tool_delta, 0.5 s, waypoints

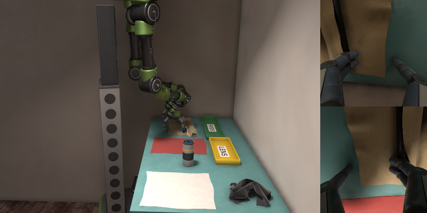R 92 675 1733, 4 100 0, 100 -4 -5, 84, tips 0 -58 144, 12 43 147, -12 44 146. L 84 674 1916, 4 100 0, -100 4 5, 75, tips 0 50 144, 12 -42 147, -12 -41 146. Base. Camera 1491, 0 28 96, 100 1 0

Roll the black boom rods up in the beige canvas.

R499509501500500500484t500517502i500501500m500500500 L500491501500500500488t500488501i500500500m500500500 B500500500
